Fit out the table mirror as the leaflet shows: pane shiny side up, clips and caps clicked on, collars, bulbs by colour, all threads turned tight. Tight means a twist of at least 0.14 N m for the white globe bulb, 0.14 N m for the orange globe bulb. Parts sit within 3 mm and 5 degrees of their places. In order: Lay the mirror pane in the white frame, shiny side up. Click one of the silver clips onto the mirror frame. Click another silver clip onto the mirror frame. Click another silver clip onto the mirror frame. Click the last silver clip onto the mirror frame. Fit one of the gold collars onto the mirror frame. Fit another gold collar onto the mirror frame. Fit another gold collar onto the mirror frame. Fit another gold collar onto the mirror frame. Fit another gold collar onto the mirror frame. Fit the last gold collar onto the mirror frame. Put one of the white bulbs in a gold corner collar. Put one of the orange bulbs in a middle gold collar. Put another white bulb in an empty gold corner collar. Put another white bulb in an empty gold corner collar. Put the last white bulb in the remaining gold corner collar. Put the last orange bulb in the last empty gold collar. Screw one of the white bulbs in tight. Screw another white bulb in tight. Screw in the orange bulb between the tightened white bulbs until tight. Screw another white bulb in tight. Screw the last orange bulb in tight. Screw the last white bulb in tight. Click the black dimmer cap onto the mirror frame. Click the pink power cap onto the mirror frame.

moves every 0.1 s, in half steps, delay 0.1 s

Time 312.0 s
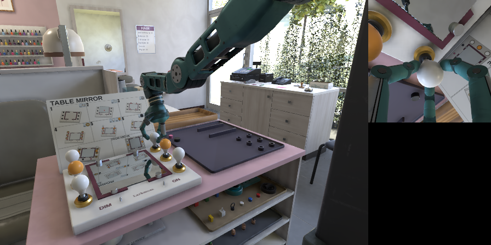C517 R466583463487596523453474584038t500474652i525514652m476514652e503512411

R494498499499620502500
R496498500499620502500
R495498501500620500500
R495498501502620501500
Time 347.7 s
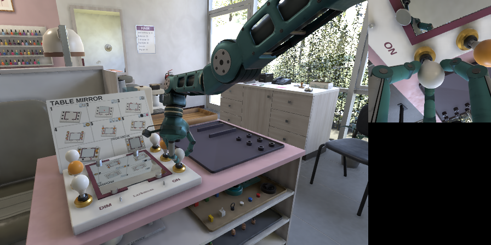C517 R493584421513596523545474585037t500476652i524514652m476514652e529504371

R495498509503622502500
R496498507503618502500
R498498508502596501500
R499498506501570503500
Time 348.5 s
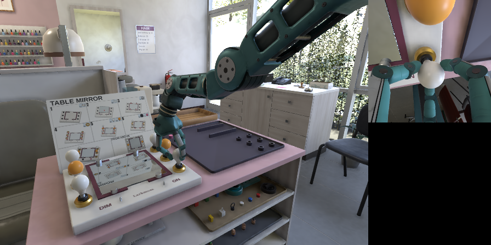C517 R492584421526597500597474500037t500476652i524514652m476514652e531507369

Rt500509497i487493495m513494495
Rt500503499i496498499m504498499
Rt500499500i501500500m499500500
R501498503501494498500t500499500
R499500502501488498500t500498500i501501500m499501500
R500500500500470500500t500498500i502501500m499501500
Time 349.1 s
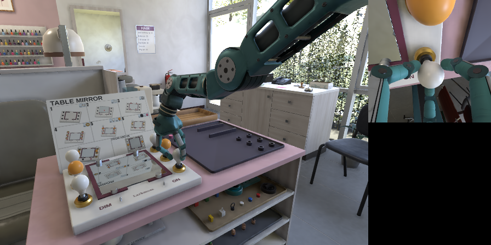C517 R492584422526596501596474504042t500474652i526515652m473515653e530507369

R501500498500448500500t500493500i505503500m496502500
R504500498500420500500t500493500m496502499
R503500495500396500500i502501500
R504500493498382499500m499500500
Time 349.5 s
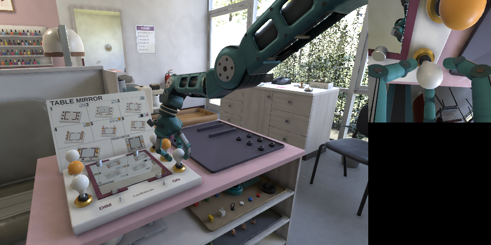C517 R493584422522596515581474552052t500467652i530517652m470517652e530506369

R503500495498382499500t500499500
R502500497498382499500
R504500498500382500500
R504498500500380500500
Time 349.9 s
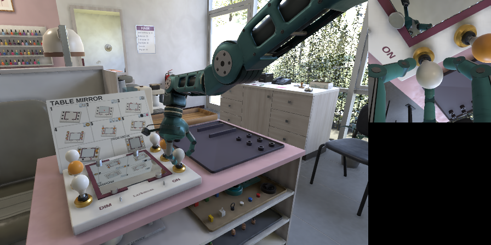C517 R493584422504596526516473595053t500466652i530517652m470517652e529504371

R505500499498380499500
R504498500498382499500
R503500499500382500500
R501500503500380500500
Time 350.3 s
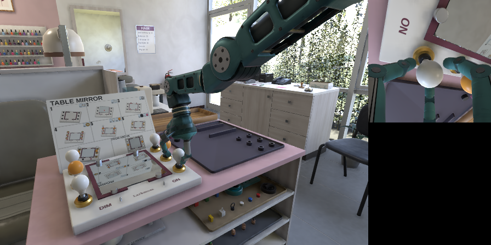C517 R493584422483596520440473575052t500466652i530517652m470517652e528502372

R501500503501380498500
R501498503501380498500
R501500503501382498500
R500500504500382500500
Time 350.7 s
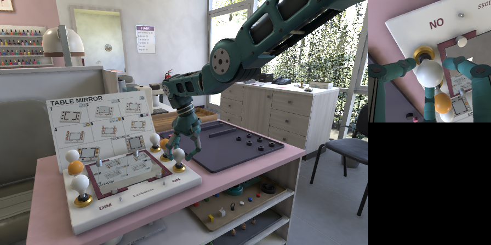C517 R493584422474596504405474514052t500466652i530517652m470517652e528503371

R498500503500382500500
R498502503500380500500
R496500502501382498500
R496500502503382499500
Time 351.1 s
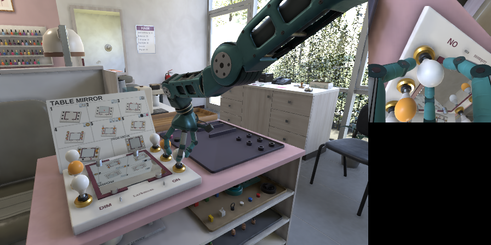C517 R493584422480596482426473438052t500466652i530517652m470517652e528505370

R495500501502380501500
R497502501500382500500
R497500501500386500500
R497500501502404501500
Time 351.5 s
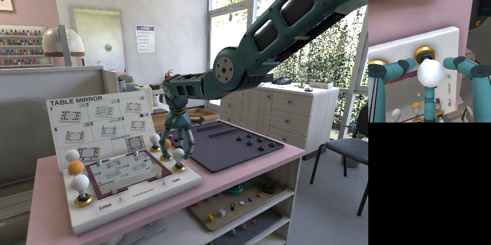C517 R493584422502596474506473404052t500466652i530517652m470517652e529507368

R499500502502430501500
R500500500500462500500
R500500500500486500500
hold
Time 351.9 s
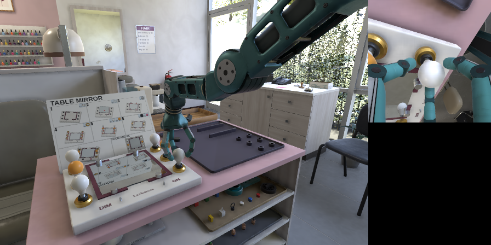C517 R493584422510597476537474411052t500466652i530517652m470517652e530508367

hold
Rt500502500i498499500m502499500
Rt500504500i496498500m504498500
Ri496498500m504498500
Rt500504500i496498500m504498500
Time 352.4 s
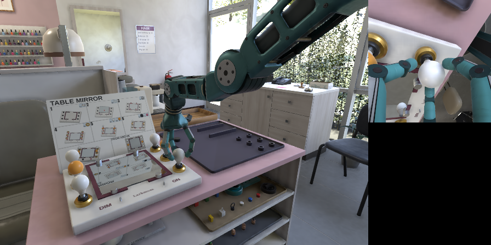C517 R493584422510597476537474411046t500469652i527516653m473516652e530508367

Rt500504500i499500500m504498500
Rt500504500m504498500
Rt500504501i501500500m501500500
Rt500504501
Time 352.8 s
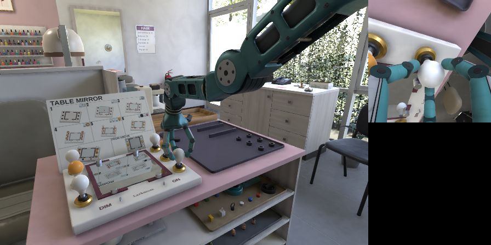C517 R493584422510597476537474411041t500474652i527516653m475514653e530508367

Rt500505500
Rt500503499i495497499m505497499
Rt500507497i488493496m512493496
Rt500511495i483490493m518490493
R502498501500502500500t500512494i482490492m518490492
R502498501500522500500
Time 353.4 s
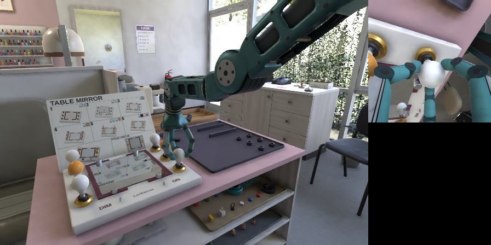C517 R493584422510597476536474411037t500477652i526515652m477513652e530508367

R504498500500550500500i483491493
R504498500500582500500m517491492
R505498499500604500500
R505498499500616500500
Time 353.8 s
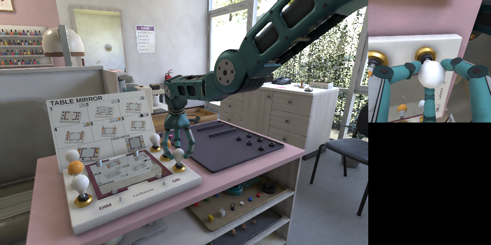C517 R493584422499597474497474403037t500477652i525515652m477513652e530508368

R505498496500620500500
R503498495500622500500
R501498494500622500500
R500498493498620499500
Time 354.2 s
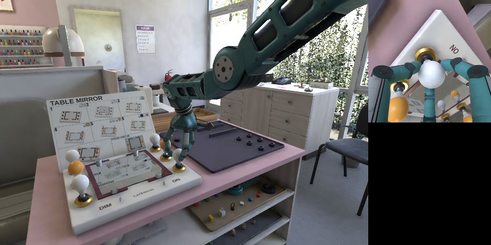C517 R494584422478597486420474447037t500476652i525515652m477513652e529506369

R499498495498620499500
R497498493499620502500
R495498492499620502500
R494498494499618502500
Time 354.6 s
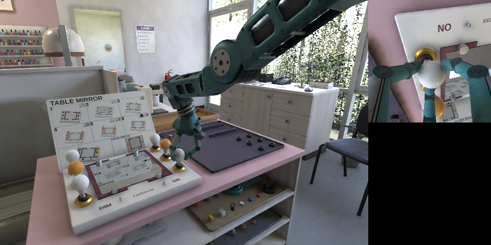C517 R494584422474597504405474515036t500476652i525515652m477513652e528504370

R493498496499620502500
R490498497499620502500
R489498498499620502500
R490498501501622503500
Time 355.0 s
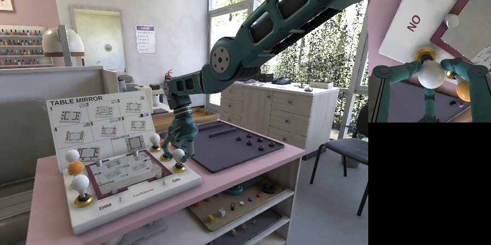C517 R494584421489597523457474586036t500476652i525515652m477513652e528501372

R489498503501620503500
R491498504501620503500
R490498505501620503500
R491498506502620504500
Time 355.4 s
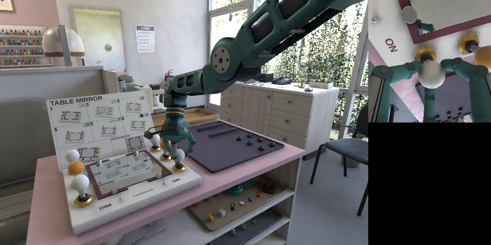C517 R493584421511597524536474590036t500476652i525515652m477513652e528503371

R493498508502622504500
R495498509503622502500
R495498509502616501500
R498498508502596501500
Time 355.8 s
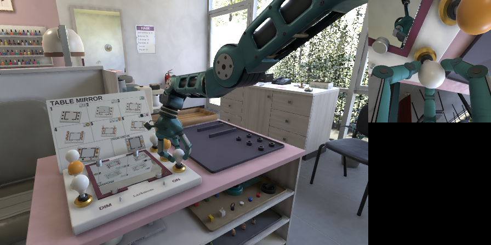C517 R493584421526596508591473533037t500476652i525515652m477513652e530506370

R498498508503572502500
R499498506503540502500
R500496504502514501500
hold
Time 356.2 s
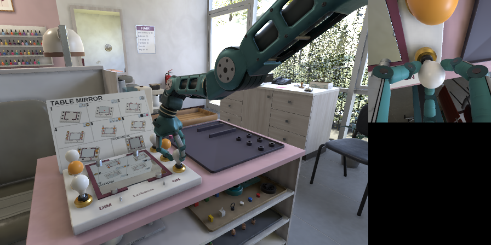C517 R492584421526597500597474500037t500476652i525515652m477513652e530507369

hold
Rt500506498i492495497m509495497
Rt500499500i500500501m501500500
R501498503502494501500i501500500m499500500
R501498503502486501500t500499500i501501500m499501500
